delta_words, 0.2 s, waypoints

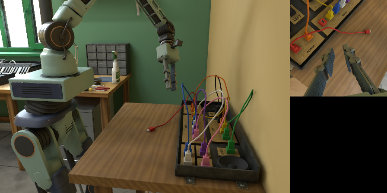R 111 254 1010, 5 82 -57, -67 -40 -62, 24. Base. Camera 384, 0 29 96, 100 1 0

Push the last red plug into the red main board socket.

R left 10 up 2 near 39 tipaway 1 ccw 11 tipleft 20 B500500500
